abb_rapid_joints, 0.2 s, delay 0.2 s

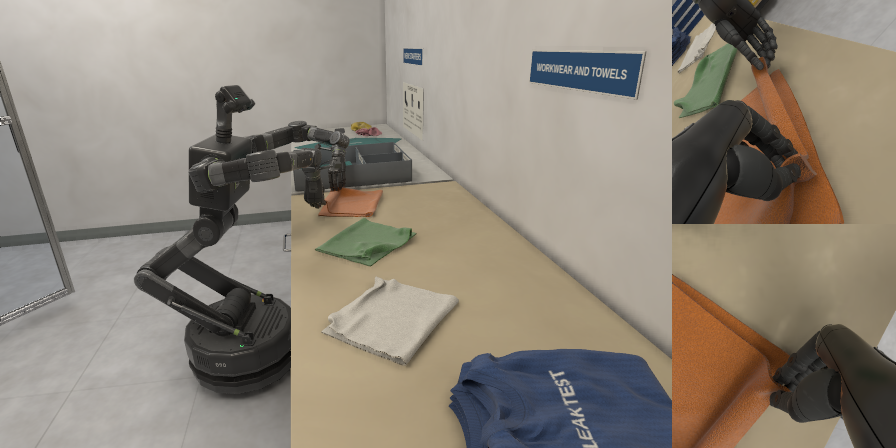R joints 117 32 -104 110 103 -69 168, 457 -18 855, 4 75 -66, -3 -66 -75, 0, tips 13 36 125, 21 50 126, 3 49 127, -13 47 122, -28 49 110. L joints 109 58 -99 100 127 -63 -59, 474 187 852, 0 -5 -100, 4 100 -5, 1, tips 18 -38 124, 22 -55 127, 4 -53 126, -13 -47 122, -27 -49 109. Torso joints 164. Base. Camera 802 -1726 1458, -16 91 -37, 99 15 -6
T_ROB_R: MoveAbsJ [117.0,31.9,-103.6,110.3,103.2,-69.4,168.3], vmax, fine, tool0;
T_ROB_R: g_MoveTo 0.0;
T_ROB_R: Set_thumb [12.8,35.9,125.4];
T_ROB_R: Set_index [21.4,50.3,125.7];
T_ROB_R: Set_middle [3.1,49.3,126.6];
T_ROB_R: Set_ring [-12.8,46.7,121.8];
T_ROB_R: Set_little [-27.8,48.7,109.6];
T_ROB_L: MoveAbsJ [109.0,57.5,-98.8,100.3,127.2,-63.3,-59.1], vmax, fine, tool0;
T_ROB_L: g_MoveTo 0.8;
T_ROB_L: Set_thumb [17.7,-38.0,124.1];
T_ROB_L: Set_index [22.1,-54.8,126.6];
T_ROB_L: Set_middle [4.1,-52.8,126.1];
T_ROB_L: Set_ring [-12.9,-47.0,121.9];
T_ROB_L: Set_little [-27.3,-49.4,109.2];
Set_torso [164.4];
Set_base [0.0,0.0,0.0];

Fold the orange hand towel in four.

T_ROB_R: MoveAbsJ [117.2,31.5,-104.0,110.9,102.9,-69.9,169.1], vmax, fine, tool0;
T_ROB_R: Set_thumb [16.7,59.6,116.7];
T_ROB_R: Set_index [19.6,39.6,121.0];
T_ROB_R: Set_middle [4.7,41.9,123.1];
T_ROB_R: Set_ring [-12.7,47.3,121.5];
T_ROB_L: MoveAbsJ [108.7,58.0,-99.0,101.0,126.8,-62.8,-59.1], vmax, fine, tool0;
T_ROB_L: g_MoveTo 0.0;
T_ROB_L: Set_thumb [17.3,-58.5,115.8];
T_ROB_L: Set_index [19.9,-38.5,119.9];
T_ROB_L: Set_middle [4.3,-45.5,122.2];
T_ROB_L: Set_ring [-12.8,-46.9,121.8];
T_ROB_L: Set_little [-27.3,-49.4,109.3];
Set_base [0.1,-0.1,0.0];
